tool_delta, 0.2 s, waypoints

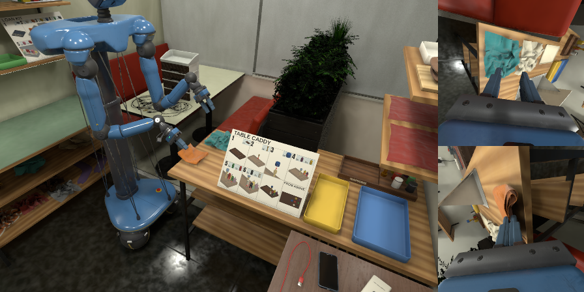R -178 870 1255, 72 57 -40, -50 82 27, 3. L -40 728 1483, 54 79 -30, 69 -62 -38, 40. Base. Camera 915, 1 56 83, 100 -2 0

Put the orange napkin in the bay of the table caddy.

R500479500493500500497 L500500500 B500500500
